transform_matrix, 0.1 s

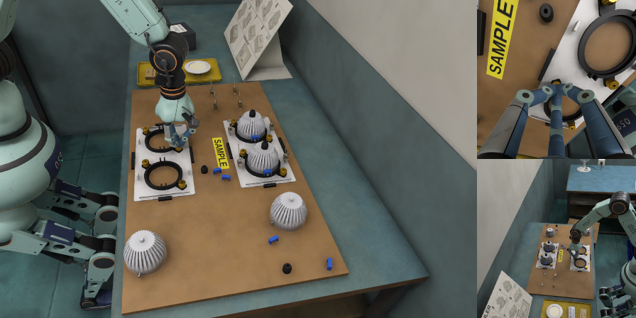R 391 -108 48, -1 0 -100, -100 8 1, 0, tips 0 -7 147, 6 2 146, -4 2 146. Base. Camera 378 -807 637, 19 70 -69, 98 -22 4
matrix: -0.077 -0.997 -0.009 0.391 -0.997 0.077 0.000 -0.108 0.001 0.009 -1.000 0.048; gripper: 0.000; thumb: 0.000 -0.007 0.147; index: 0.006 0.002 0.146; middle: -0.004 0.002 0.146
base: 0.000 0.000 0.000

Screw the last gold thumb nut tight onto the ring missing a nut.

matrix: -0.083 -0.997 -0.010 0.391 -0.997 0.083 0.000 -0.108 0.001 0.010 -1.000 0.043; gripper: 0.016; thumb: 0.000 0.010 0.137; index: -0.016 -0.009 0.131; middle: 0.017 -0.009 0.132
